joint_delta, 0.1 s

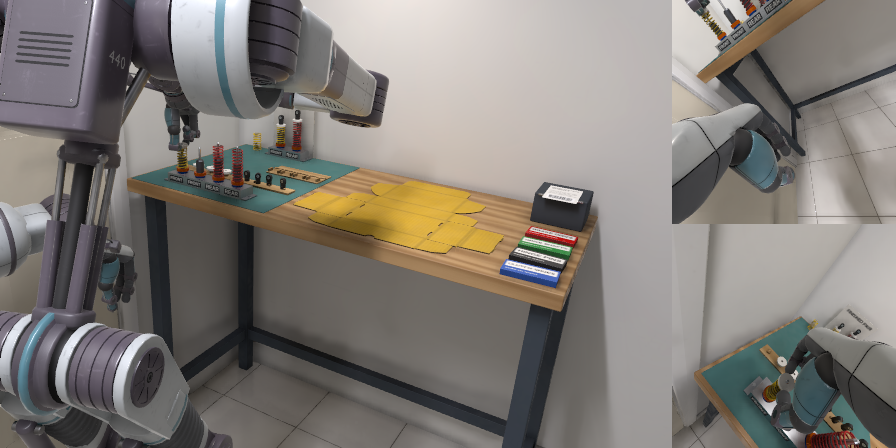R joints 95 15 -86 110 35 -96 89, 628 168 941, 1 0 -100, 100 2 1, 18, tips 24 31 133, 25 85 135, 9 54 92. L joints -22 25 -17 140 -16 -58 36, 274 169 688, 0 0 -100, -100 0 0, 20, tips 22 -38 153, 30 -78 154, 6 -78 154. Torso joints 473. Base. Camera -753 -479 1333, 92 16 -36, 19 -98 6

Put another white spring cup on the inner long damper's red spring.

R507501511505510491495500t500500500i500501500m500500501 L500500500500500500500501t500500500i500499500m500500500 B500500500
